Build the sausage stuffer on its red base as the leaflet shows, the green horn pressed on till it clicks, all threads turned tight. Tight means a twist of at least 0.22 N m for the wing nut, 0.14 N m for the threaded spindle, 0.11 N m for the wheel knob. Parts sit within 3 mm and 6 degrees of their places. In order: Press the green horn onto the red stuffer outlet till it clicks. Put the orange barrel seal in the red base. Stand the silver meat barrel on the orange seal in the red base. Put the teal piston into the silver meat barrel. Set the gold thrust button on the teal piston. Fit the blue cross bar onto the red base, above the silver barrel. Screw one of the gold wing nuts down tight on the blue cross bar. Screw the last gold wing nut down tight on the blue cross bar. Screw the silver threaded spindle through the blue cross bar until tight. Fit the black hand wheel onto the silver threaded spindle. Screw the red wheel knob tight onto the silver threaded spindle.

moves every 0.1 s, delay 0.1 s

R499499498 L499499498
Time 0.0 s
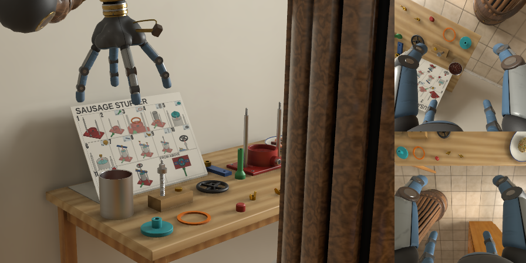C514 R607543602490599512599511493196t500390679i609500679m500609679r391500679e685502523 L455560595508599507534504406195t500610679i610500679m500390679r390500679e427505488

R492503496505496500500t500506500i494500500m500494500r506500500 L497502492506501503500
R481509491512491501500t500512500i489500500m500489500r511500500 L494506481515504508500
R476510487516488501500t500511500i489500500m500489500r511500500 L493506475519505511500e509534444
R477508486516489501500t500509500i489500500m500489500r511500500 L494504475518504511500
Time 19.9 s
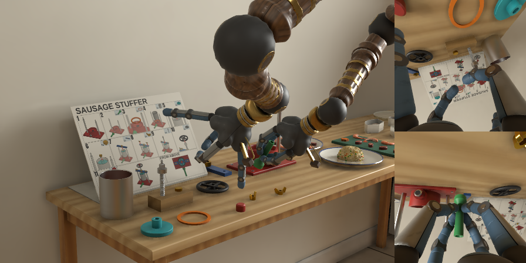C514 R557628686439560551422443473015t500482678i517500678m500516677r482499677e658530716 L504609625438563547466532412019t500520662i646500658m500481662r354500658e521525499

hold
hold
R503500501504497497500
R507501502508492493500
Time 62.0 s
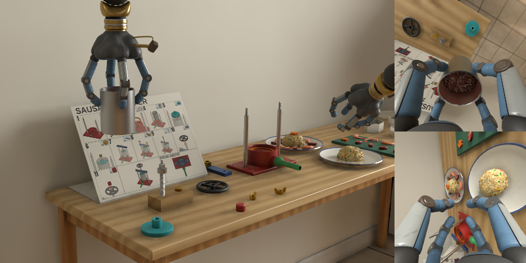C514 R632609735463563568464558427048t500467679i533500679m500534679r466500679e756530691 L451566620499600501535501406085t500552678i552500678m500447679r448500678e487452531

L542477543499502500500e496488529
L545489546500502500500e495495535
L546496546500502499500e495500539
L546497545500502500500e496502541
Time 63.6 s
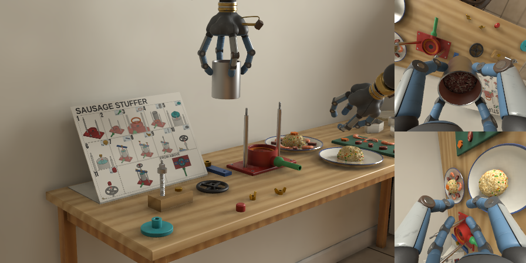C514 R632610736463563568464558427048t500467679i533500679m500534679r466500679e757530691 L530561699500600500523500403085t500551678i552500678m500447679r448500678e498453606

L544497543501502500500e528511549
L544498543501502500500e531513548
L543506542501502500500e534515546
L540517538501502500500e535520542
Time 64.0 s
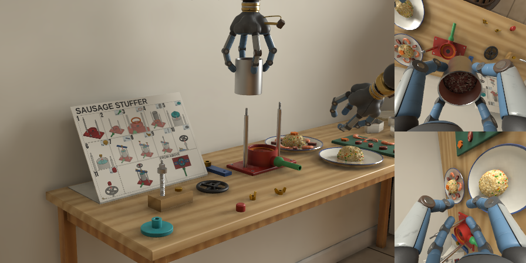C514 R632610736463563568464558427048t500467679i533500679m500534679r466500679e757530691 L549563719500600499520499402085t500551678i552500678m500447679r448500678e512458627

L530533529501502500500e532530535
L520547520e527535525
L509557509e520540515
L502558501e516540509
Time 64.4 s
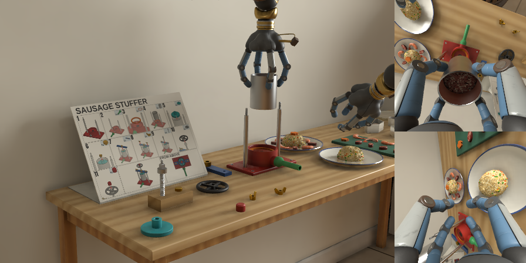C514 R632610736463563568464558427048t500467679i533500679m500534679r466500679e756530691 L560583730500600499519499402085t500551678i552500678m500447679r448500678e524473639

L499556497e515538507
L498548497e514533505
L499534497e511525503
L499518498e508515503
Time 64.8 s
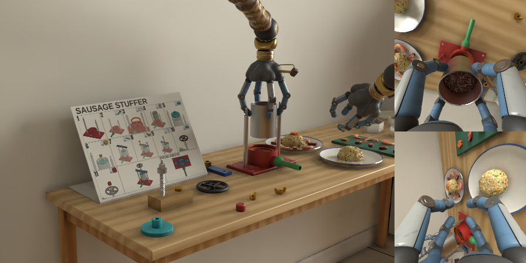C514 R632610736463563568464558427048t500467679i533500679m500534679r466500679e756530691 L560605729500600499519499402085t500552678i552500678m500447679r448500678e530487641

L499507498e505508503
L499503497e503505501
Le502503501
L499497498
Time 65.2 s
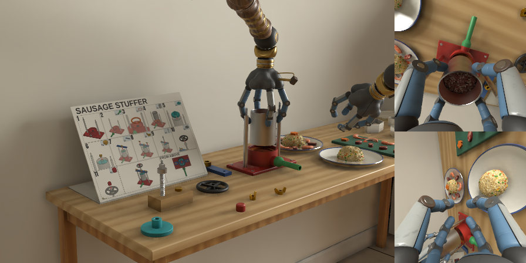C514 R632610736463563568464558427048t500467679i533500679m500534679r466500679e756530691 L560608729500600500519500402085t500551678i552500678m500447679r448500678e531489641

hold
hold
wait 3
L499496497
hold
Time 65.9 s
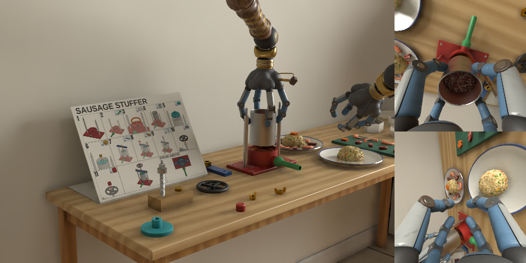C514 R632610736463563568464558427048t500467679i533500679m500534679r466500679e756530691 L560608729500600500519500402085t500552678i552500678m500447679r448500678e531489640

hold
Li471502490m501530489
hold
L501499498
L502504497501500501500
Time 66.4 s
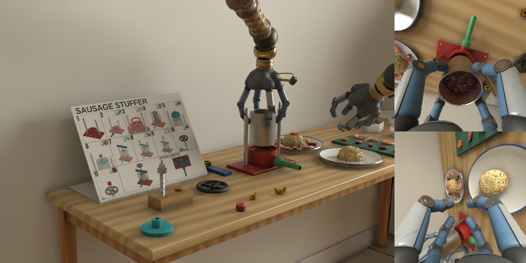C514 R632610736463563568464558427048t500467679i533500679m500534679r466500679e756530691 L559609729500600500519500402085t500552679i552500678m501447679r448500678e531489640

L502507497
L501506497
L500506498
L500507498
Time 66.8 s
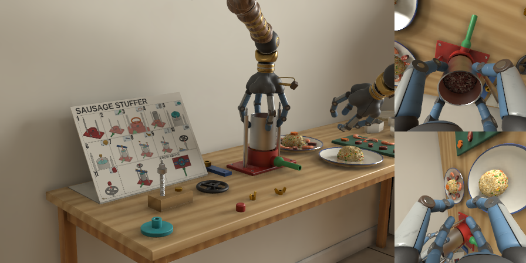C514 R632610736463563568464558427048t500467679i533500679m500534679r466500679e756530691 L560613728499600501519501402085t500552679i552500678m501447679r448500678e532492640

L500506498e507507504
L500504499e507504505
L500503498
L500504498i470500489m499530489
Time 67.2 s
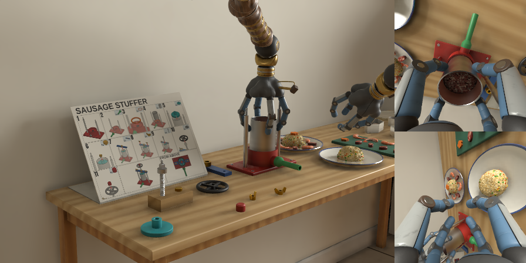C514 R632609735463563568464558427048t500467679i533500679m500534679r466500679e756530691 L560615729499600500519501402085t500552678i552501679m501447678r448500678e533493641

hold
hold
L501506498t500484495i478500493m500523493r522500493
Lt500495498i492500498m500508498r508500498
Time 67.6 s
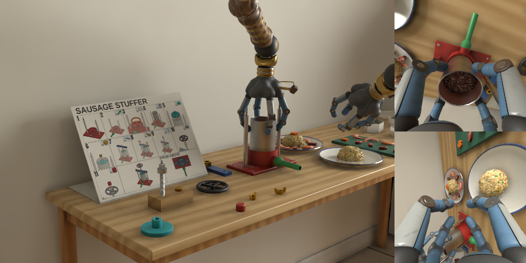C514 R632610736463563568464558427048t500467679i533500679m500534679r466500679e756530691 L560615729499600500518501402085t500552678i552500678m500447678r448500678e533494641

L501505498t500501500i501500500m500499500r500499500
Lt500501500i501500500m500499500r499500500
Lt500501500i502500500m500498500r499500500
Lt500501500i502500500m500498500r499500500
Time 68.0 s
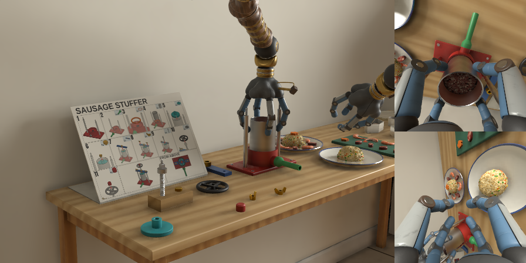C514 R632610736463563568464558427048t500467679i533500679m500534679r466500679e756530691 L560617729499600501519501402089t500554679i554501678m500446678r445500678e534494641

Lt500505500i506500500m500494500r495500500
Lt500510500i509499500m500492500r490500500
Lm500493500
Lt500505500r495500500
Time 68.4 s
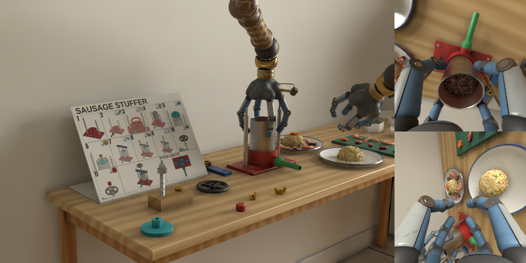C514 R632610736463563568464558427048t500467679i533500679m500534679r466500679e756530691 L560617728499600501519501402102t500562679i561500678m500440678r439500678e533494641

L500497498t500501500
L500488498
L500477499
L499470499e493482500
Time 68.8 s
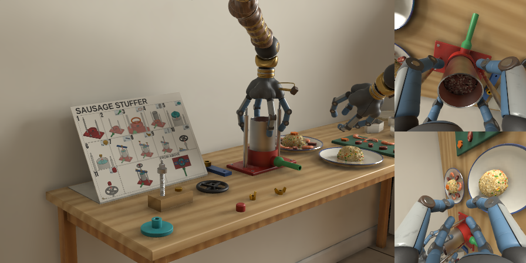C514 R632610736463563568464558427048t500467679i533500679m500534679r466500679e756530691 L560614728499600501519501402107t500564679i563500678m500437678r436500678e531491640

L500470498e493481500
L500475498e495486500
L500483498
L500490499
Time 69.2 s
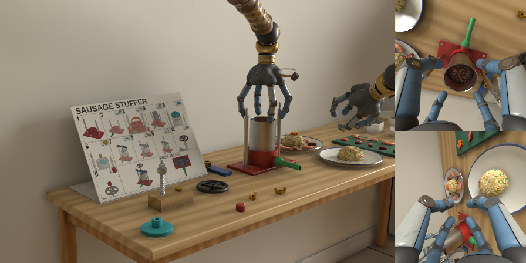C514 R632610736463563568464558427048t500467679i533500679m500534679r466500679e756530691 L560602728499600501519502402107t500564679i563500678m500437678r436500678e528484640

L500495499
L500496499
hold
hold
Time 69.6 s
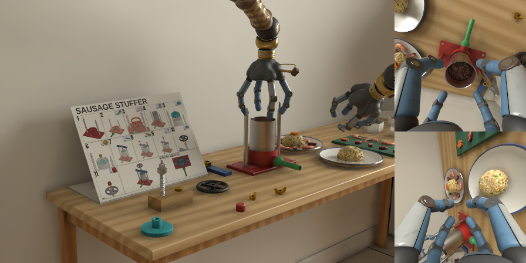C514 R632610736463563568464558427048t500467679i533500679m500534679r466500679e756530691 L560600728499600501519501402107t500564679i563500678m500437678r436500678e527483640

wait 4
L500500498
hold
hold
hold
L500483499t500495500i495500500m500505500r505500500
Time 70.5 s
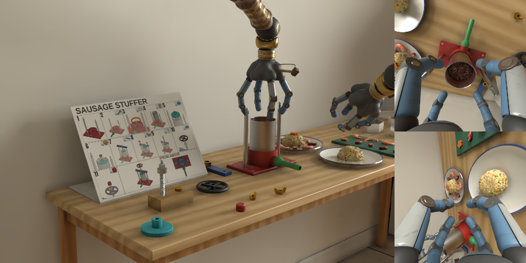C514 R632610736463563568464558427048t500467679i533500679m500534679r466500679e756530691 L560600728499600501519501402107t500564679i563500678m500437678r436500678e527483640

L499467497t500489500i489500500m500511500r511500500e493480498
L494458489502500502500t500488500i489500500m500511500r512500500e483470490
L489460478504501504500t500488500i489500500m500511500r512500500e475466481
L481470466507501507500t500489500i489500500m500511500r511500500e469466472
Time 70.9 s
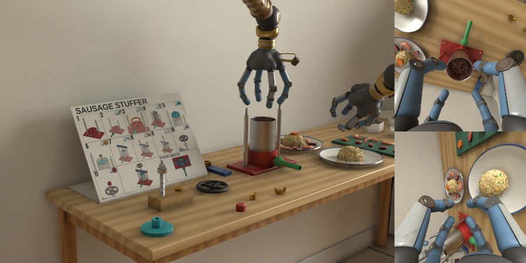C514 R632610736463563568464558427048t500467679i533500679m500534679r466500679e756530691 L558587726497600503518504402087t500553679i554500678m500447678r446500679e519471635

L476483456509501509500t500489500i489500500m500511500r511500500e468469467
L474494449509501510500t500489500i489500500m500511500r511500500e470474464
L472498446510501510500t500489500i489500500m500511500r511500500e472480462
L471501445510501511500t500489500i489500500m500511500r511500500e474487461
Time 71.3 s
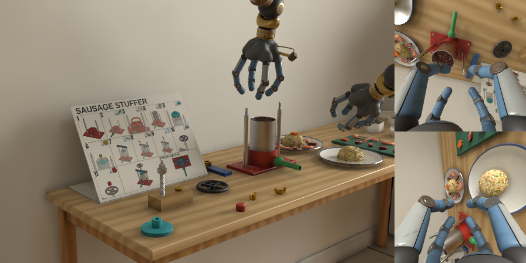C514 R632610735463563568464558427048t500467679i533500679m500534679r466500679e757530691 L547580707483597518515520403061t500539679i541500678m500459679r459500679e505458618

L470501444510501511500t500495500i490500500m500510500r510500500e475494458
L470501443511501512500t500496500i496500500m500505500r505500500e476499456
L469500444511501512500t500500501m500501500r501500500e478505454
L470500445511501512500t500494498i494500497m500507497r507500497e481509454
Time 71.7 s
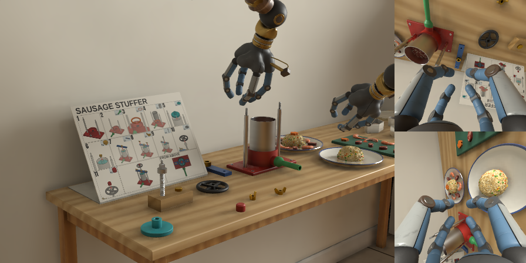C514 R632609736463563568464558427048t500467679i533500679m500534679r466500679e756529691 L533580684468588534508539408043t500531679i532500679m500469679r469500679e494457598

L470502444511501512500t500499500i498500500m500501500r502500500e482512450
L470503444510501512500t500495497i493500497m500508497r508500497e484514448
L469505445509500511500t500490495i486500494m500515493r514500493e487515447
L469510446506500507500t500500501i501500500m499500500r500501500e490510448
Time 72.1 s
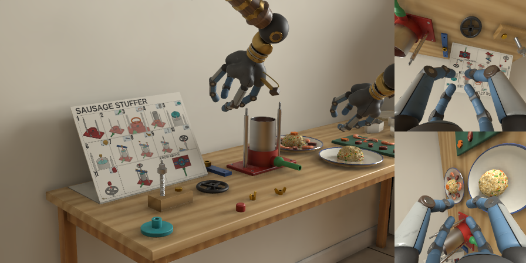C514 R632609736463563568464558427048t500467679i533500679m500534679r466500679e757530691 L519581660455575548499554416033t500527677i527500677m500474677r474500677e487462575

L469515447502501504500t500505502i505500503m500493503r494500503e493503448
L469521449498501500500t500507504i509500505r490500505e497499450
L471527451494500495500e500501444
L472530454490500491500m500498501e502498444
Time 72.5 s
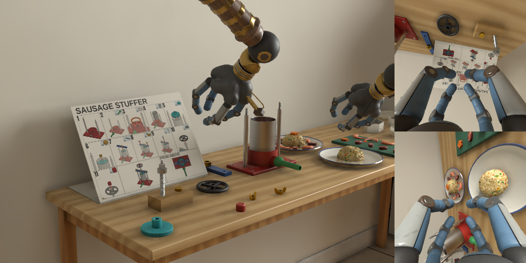C514 R632609735463563568464558427048t500467679i533500679m500534679r466500679e756530691 L505589638453573550497555416038t500529679i529500678m500471678r472500678e485463550

L473533456488501489500e504496456
L473534457487501488500e504494468
L474535458486500487500e503498476
L475534459486500487500e503502482
